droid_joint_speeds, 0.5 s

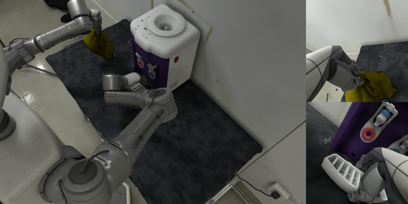R joints 74 8 -108 85 27 -80 127, 621 115 34, 17 -3 -98, 97 -16 18, 52, tips 13 14 134, 24 82 135, 7 83 136, -11 84 132. L joints 33 50 -23 111 28 -98 64, 662 399 239, 0 0 -100, -86 -50 0, 2, tips 17 -39 135, 26 -53 136, 8 -61 137, -12 -52 131. Torso joints 758. Base. Camera 100 -424 1088, 41 32 -85, 64 -77 1

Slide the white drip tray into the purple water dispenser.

[-0.02, -0.01, -0.01, -0.06, -0.02, 0.06, -0.02, 0.64, 0.000, 0.000, 0.000, 0.000, 0.000, 0.000, 0.000, 0.000, 0.000, 0.000, 0.000, 0.000, 0.00, 0.00, 0.00, 0.00, 0.00, 0.00, 0.00, 1.00, 0.000, 0.000, 0.000, 0.000, 0.000, 0.000, 0.000, 0.000, 0.000, 0.000, 0.000, 0.000, 0.000, 0.000, 0.000, 0.000]
